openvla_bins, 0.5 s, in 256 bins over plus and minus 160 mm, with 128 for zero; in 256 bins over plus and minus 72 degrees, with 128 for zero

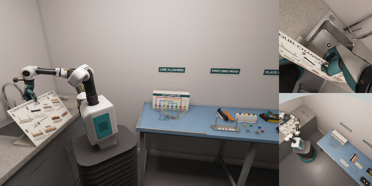R -813 62 1097, 49 84 23, -86 42 28, 21, tips 16 31 122, 21 66 124, 4 69 125, -12 71 122, -28 73 109. Base. Camera 746, 0 -94 -34

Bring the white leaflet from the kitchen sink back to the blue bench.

131 132 129 128 128 128 88 128 125 128 128 130 128 128 130 128 128 128 128 128 128 128 128 128 128
